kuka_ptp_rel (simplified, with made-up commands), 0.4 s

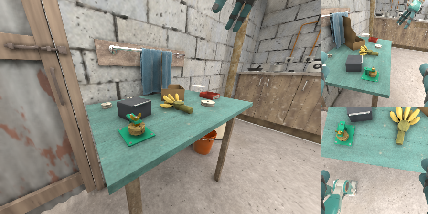R joints -51 76 118 138 118 -92 120, 262 -397 328, 43 1 -91, 5 -100 1, 126, tips 0 -75 146, 12 74 147, -12 74 147. L joints 55 44 13 116 -64 78 -118, 437 115 344, 2 -99 -14, -100 -2 3, 126, tips 0 75 145, 12 -74 147, -12 -74 147. Torso joints 395. Base. Head -46 20. Camera 162 -67 212, 66 -68 -34, -72 -70 0

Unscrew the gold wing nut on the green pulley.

R: PTP_REL {A1 0.04, A2 -0.08, A3 0.07, A4 0.05, A5 0.07, A6 -0.05, A7 -0.01}
L: PTP_REL {A1 -0.04, A2 0.02, A3 0.06, A4 0.11, A5 0.02, A6 -0.02, A7 0.05}
SET_base({forward 21.4, left -68.2, turn_left -5.23})
